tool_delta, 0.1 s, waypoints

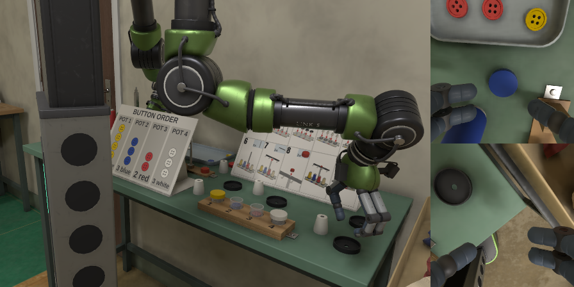R 276 334 611, 1 100 -5, 30 -5 -95, 49, tips 0 -34 130, 12 33 132, -12 33 132. L -236 375 1448, 2 100 4, -60 4 -80, 49, tips 0 34 130, 12 -32 131, -12 -32 131. Base. Camera 429, 1 27 96, 100 -3 0

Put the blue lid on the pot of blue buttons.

R500500500501500500501t500500500i500500500m500500500 L499502546500500500501t500500499i500500500m500500500 B500500500
